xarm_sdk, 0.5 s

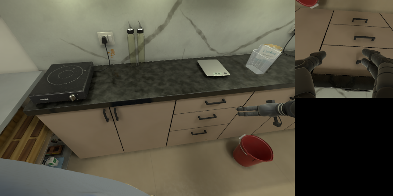R 884 -199 744, 46 40 -79, -66 75 0, 101, tips 0 -62 177, 15 60 178, -15 63 178. Base. Camera 124 39 1361, 58 39 -71, 55 -83 -1
arm.set_servo_cartesian([883.5, -198.9, 744.1, -179.7, 38.0, -138.5])
arm.set_gripper_position(565)
arm.move_thumb(0.0, -62.0, 176.9)
arm.move_index(15.2, 60.5, 178.4)
arm.move_middle(-15.2, 63.1, 177.7)
base.move(0.0, 0.0, 0.0)

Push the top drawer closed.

arm.set_servo_cartesian([855.9, -224.4, 761.0, -180.0, 37.7, -138.5])
arm.set_gripper_position(562)
arm.move_thumb(0.0, -62.3, 176.9)
arm.move_index(15.2, 60.9, 178.4)
arm.move_middle(-15.2, 61.6, 177.8)
